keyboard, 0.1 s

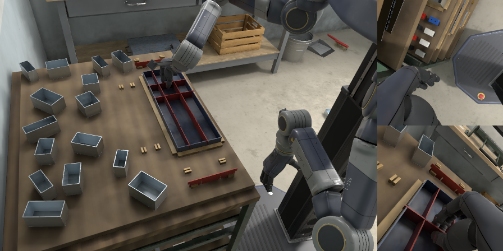R -36 654 882, -3 100 9, -39 -9 92, 0, tips 15 39 124, 24 53 125, 6 53 126, -10 43 56, -22 41 51. L 361 756 557, 63 76 -11, 77 -64 0, 96, tips 15 12 123, 21 -106 124, 4 -106 125, -13 -107 122, -28 -104 102. Base. Camera 1576, 5 70 71, 100 -6 0

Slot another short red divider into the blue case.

R> z4 thumb 0 -2 0 index 0 1 0 middle 0 1 0
